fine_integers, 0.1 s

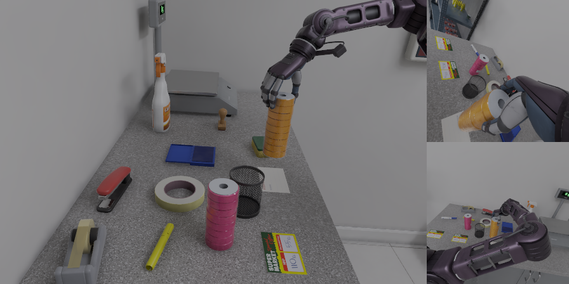R 441 -317 239, 0 1 -100, 82 57 1, 57, tips 13 5 105, 18 75 106, 4 75 105, -10 70 102, -23 71 92. Camera 594 453 499, 1 -90 -44, -100 -4 5
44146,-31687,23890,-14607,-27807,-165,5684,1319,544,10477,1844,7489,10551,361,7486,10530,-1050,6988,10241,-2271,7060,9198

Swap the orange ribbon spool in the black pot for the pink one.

42969,-33406,19416,-14585,-27797,-57,4180,1367,2318,10346,1778,6394,10534,319,6807,10434,-1043,6900,10236,-2274,7119,9218
